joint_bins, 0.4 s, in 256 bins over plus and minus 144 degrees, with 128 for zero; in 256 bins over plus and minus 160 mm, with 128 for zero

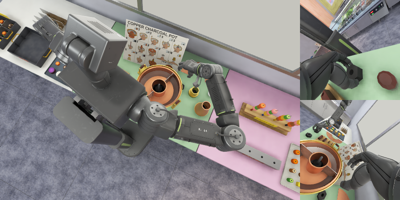R joints 61 67 -72 119 103 -53 -42, 409 -162 333, 1 9 -100, 12 99 9, 47, tips 13 9 105, 20 69 106, 5 69 106, -8 34 55, -18 33 50. L joints 20 72 -109 100 125 -22 -152, 40 297 24, 2 -12 -99, 60 80 -9, 39, tips 13 -14 104, 20 -65 105, 6 -65 105, -8 -34 53, -18 -33 48. Torso joints 903. Base. Camera -17 -271 1228, 20 17 -96, 63 -77 0

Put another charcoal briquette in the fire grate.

128 128 128 128 128 128 128 151 128 128 128 128 128 128 128 128 128 128 128 128 128 128 128 133 135 126 137 120 127 137 75 128 128 129 128 130 128 127 130 129 128 128 127 128 128 126 128 128 128 128
